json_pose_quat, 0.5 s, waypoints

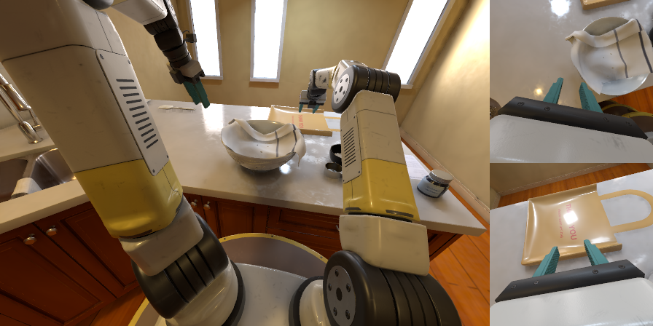R 947 -113 151, 69 2 -73, 3 -100 0, 59. L 564 302 288, 36 -15 -92, -47 -88 -4, 40. Camera -49 18 502, 79 16 -59, 20 -98 0
{"right": {"position": [0.947, -0.113, 0.151], "rotation": [0.005, -0.929, -0.014, -0.369], "gripper": 0.059}, "left": {"position": [0.564, 0.302, 0.288], "rotation": [0.029, 0.950, -0.241, 0.195], "gripper": 0.040}}

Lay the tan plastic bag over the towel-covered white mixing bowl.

{"right": {"position": [0.966, -0.113, 0.105], "rotation": [0.005, -0.927, -0.013, -0.375], "gripper": 0.062}, "left": {"position": [0.499, 0.322, 0.312], "rotation": [0.046, 0.932, -0.337, 0.125], "gripper": 0.039}}
